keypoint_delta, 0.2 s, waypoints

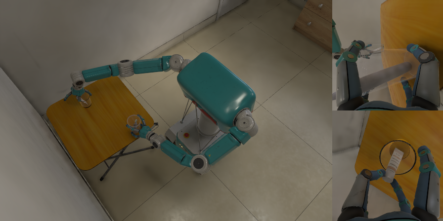R -542 1378 916, -26 97 3, 40 13 -91, 19, tips 0 -15 123, 80 0 119, 0 17 123, -80 0 119. L -167 1438 745, -73 25 64, 60 69 41, 112, tips 0 59 123, 67 0 123, 0 -66 123, -54 0 123. Camera 1971, 2 86 51, 100 -2 0

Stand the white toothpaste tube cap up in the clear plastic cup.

R499499499507502488495498515t500505498i499500501m500490496r501500501 L500499501495495497503505502t500498500i493500501m500507502r507500500
